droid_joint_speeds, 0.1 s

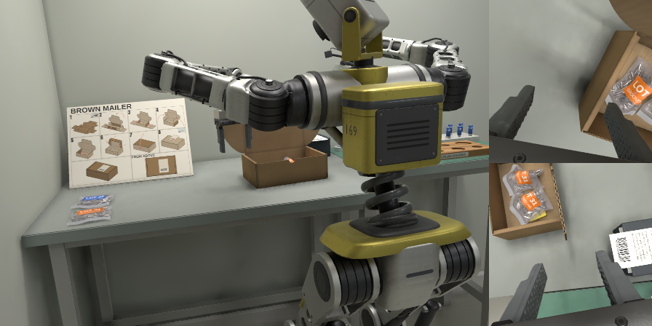R joints 106 39 -92 68 120 -84 -61, 553 -172 233, 7 46 -88, 100 2 9, 56. L joints 113 46 -112 102 104 -82 63, 446 209 129, 1 0 -100, 19 -98 0, 79. Torso joints 337. Base. Camera -831 493 386, 95 -23 -23, -25 -97 -7

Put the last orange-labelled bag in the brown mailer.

[0.02, -0.01, 0.01, -0.03, 0.01, -0.03, 0.00, 0.49, 0.27, 0.76, -0.27, 0.12, -0.11, -0.13, -0.67, 0.20, -0.014, 0.000, 0.000, 0.00]
